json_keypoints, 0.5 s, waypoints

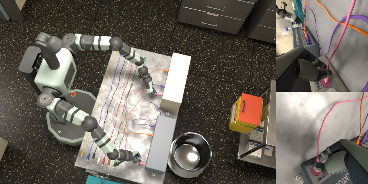R 691 -374 51, 72 -36 -59, -2 84 -54, 5, tips 19 28 105, 13 54 107, 6 37 56, -9 35 50. L 685 128 45, 71 3 -70, -4 100 0, 0, tips 15 -30 105, 14 -46 106, 6 -37 57, -8 -35 50. Base. Camera 715 -696 2026, -7 38 -92, 97 25 2
{"right": {"points": [604.6, -330.4, 121.0, 691.7, -384.4, 57.4, 691.3, -363.7, 44.0], "thumb": [18.7, 28.0, 104.7], "index": [12.9, 54.1, 106.6], "middle": [5.6, 36.5, 56.0], "ring": [-8.5, 34.9, 49.5]}, "left": {"points": [598.9, 124.5, 129.3, 684.2, 137.6, 45.3, 685.0, 117.6, 45.3], "thumb": [14.5, -29.6, 105.5], "index": [13.5, -45.6, 106.0], "middle": [5.6, -36.7, 57.0], "ring": [-8.4, -34.7, 50.5]}, "base": [0.0, 0.0, 0.000]}

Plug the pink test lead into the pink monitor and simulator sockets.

{"right": {"points": [602.2, -331.0, 120.7, 689.3, -386.4, 57.9, 688.8, -362.9, 42.7], "thumb": [13.4, 24.9, 104.7], "index": [12.9, 54.1, 105.8], "middle": [5.6, 36.4, 61.3], "ring": [-8.5, 33.6, 55.1]}, "left": {"points": [611.9, 129.2, 141.9, 691.0, 140.7, 51.9, 691.4, 120.6, 51.9], "thumb": [15.0, -37.5, 103.4], "index": [13.8, -42.7, 104.5], "middle": [5.7, -36.7, 57.5], "ring": [-8.4, -34.7, 51.0]}, "base": [0.2, 0.1, 0.000]}
